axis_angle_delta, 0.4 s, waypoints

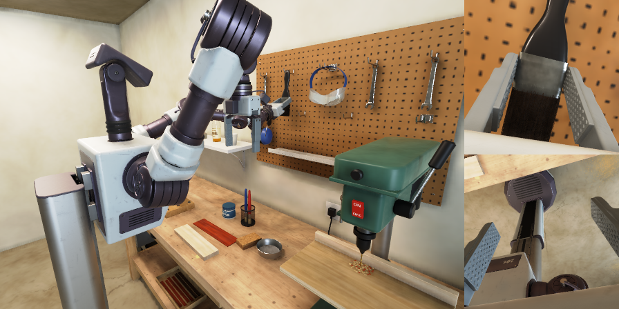R 329 -211 564, 0 0 -100, 0 -100 0, 104. L 863 41 676, 92 0 38, 0 -100 1, 50. Camera -135 -715 705, 63 74 -24, 76 -65 -3

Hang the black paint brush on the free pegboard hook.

right position: -0.1 0.0 0.0; rotation: -0.49 -0.87 -0.01 0.1
left position: 0.5 0.0 -0.1; rotation: 0.61 -0.55 -0.58 0.2; gripper: 4.1
